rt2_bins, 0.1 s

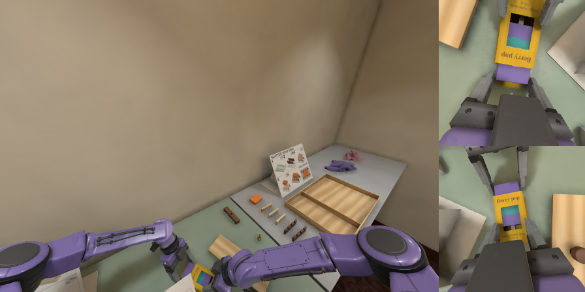R 447 46 911, 21 54 -82, 93 -36 0, 55. L 489 158 882, -15 -37 -92, -93 37 0, 75. Base. Camera 141 3 1587, 92 3 -39, 4 -100 0

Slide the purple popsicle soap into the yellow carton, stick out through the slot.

0 128 128 128 128 128 128 107 130 132 128 132 126 128 53 128 128 128
